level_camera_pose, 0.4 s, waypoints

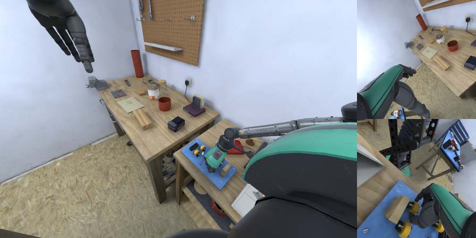R 184 577 325, 9 97 21, -75 21 -63, 21, tips 15 21 124, 15 72 126, 7 43 72, -10 40 63, -22 40 56. L -241 81 344, 0 100 0, 50 0 -87, 96, tips 15 12 123, 21 -106 124, 4 -106 125, -13 -107 122, -28 -104 102. Base. Head -30 38. Camera 625, 0 62 78, 100 0 0
R546644331509597521425521437021t500500500i500500500m500500500r500500500l500500500 L440520336500600500550500413096t500500500i500500500m500500500r500500500l500500500 B500500500 E500500

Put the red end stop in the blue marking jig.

R546642331509597521425521437021t500499500i500499500m500500502r500500503l501500503
